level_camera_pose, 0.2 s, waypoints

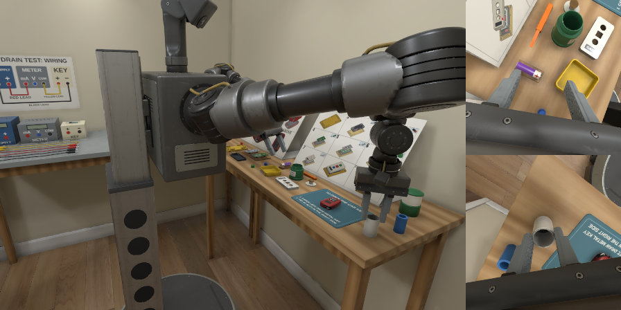R 365 356 590, 0 100 0, -95 0 31, 32. L 198 337 1065, 37 83 -42, -75 0 -66, 66. Base. Camera 412, 1 32 95, 100 -2 0
R591589397500600500405500531032 L549584516537583458425500434066 B500500500

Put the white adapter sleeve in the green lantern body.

R591585399500600500405500531026 L550584516
